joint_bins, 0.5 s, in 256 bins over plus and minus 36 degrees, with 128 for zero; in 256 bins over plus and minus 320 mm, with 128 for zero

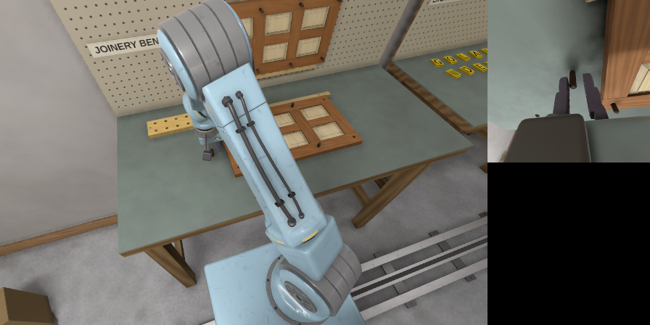R joints -28 36 -19 113 10 40 -15, 514 112 32, -1 0 -100, 0 -100 0, 20. Torso joints 506. Base. Camera 10 162 634, 56 -19 -80, -31 -95 0

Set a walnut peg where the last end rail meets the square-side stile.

128 128 128 128 128 128 128 0 128 128 128 128
